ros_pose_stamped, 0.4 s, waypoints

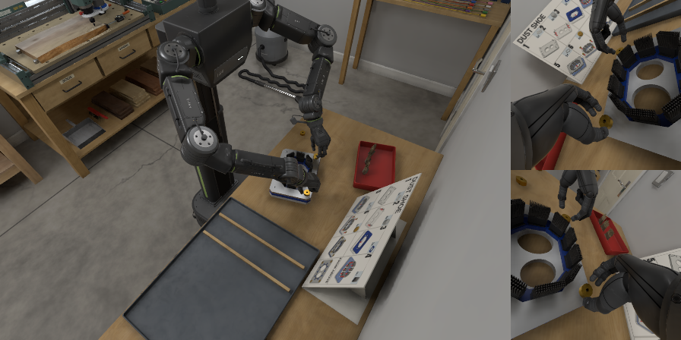R 551 -126 922, -1 -2 -100, 51 86 -2, 28, tips 12 19 105, 20 59 106, 6 59 105, -8 33 55, -18 32 50. L 488 59 923, -1 1 -100, -89 46 1, 27, tips 12 -20 104, 20 -60 105, 5 -59 105, -8 -34 55, -18 -32 50. Base. Camera 831 -752 1873, -40 48 -78, 80 59 -5
right_pose: {position: {x: 0.5511, y: -0.1262, z: 0.9217}, orientation: {x: -0.262, y: -0.965, z: 0.011, w: 0.002}}
right_gripper: {position: 0.0279}
right_thumb: {thumb_x: 0.0123, thumb_y: 0.0187, thumb_z: 0.1046}
right_index: {index_x: 0.0200, index_y: 0.0593, index_z: 0.1055}
right_middle: {middle_x: 0.0055, middle_y: 0.0592, middle_z: 0.1052}
right_ring: {ring_x: -0.0083, ring_y: 0.0334, ring_z: 0.0555}
right_little: {little_x: -0.0179, little_y: 0.0324, little_z: 0.0502}
left_pose: {position: {x: 0.4883, y: 0.0589, z: 0.9228}, orientation: {x: 0.521, y: -0.854, z: -0.006, w: 0.001}}
left_gripper: {position: 0.0274}
left_thumb: {thumb_x: 0.0122, thumb_y: -0.0196, thumb_z: 0.1041}
left_index: {index_x: 0.0197, index_y: -0.0598, index_z: 0.1050}
left_middle: {middle_x: 0.0048, middle_y: -0.0594, middle_z: 0.1053}
left_ring: {ring_x: -0.0082, ring_y: -0.0341, ring_z: 0.0553}
left_little: {little_x: -0.0177, little_y: -0.0324, little_z: 0.0498}
base: {forward: 0.0000, left: 0.0000, turn_left: 0.000}

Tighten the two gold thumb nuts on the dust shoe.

right_pose: {position: {x: 0.5514, y: -0.1234, z: 0.9064}, orientation: {x: 0.007, y: -1.000, z: -0.002, w: 0.001}}
right_gripper: {position: 0.0280}
right_thumb: {thumb_x: 0.0125, thumb_y: 0.0181, thumb_z: 0.1046}
right_index: {index_x: 0.0200, index_y: 0.0591, index_z: 0.1055}
right_middle: {middle_x: 0.0056, middle_y: 0.0589, middle_z: 0.1052}
right_ring: {ring_x: -0.0083, ring_y: 0.0337, ring_z: 0.0549}
right_little: {little_x: -0.0178, little_y: 0.0323, little_z: 0.0503}
left_pose: {position: {x: 0.4891, y: 0.0587, z: 0.9061}, orientation: {x: 0.728, y: -0.686, z: -0.002, w: -0.001}}
left_gripper: {position: 0.0276}
left_thumb: {thumb_x: 0.0124, thumb_y: -0.0200, thumb_z: 0.1042}
left_index: {index_x: 0.0196, index_y: -0.0598, index_z: 0.1050}
left_ring: {ring_x: -0.0082, ring_y: -0.0344, ring_z: 0.0552}
left_little: {little_x: -0.0175, little_y: -0.0324, little_z: 0.0500}
base: {forward: -0.0001, left: 0.0000, turn_left: 0.000}
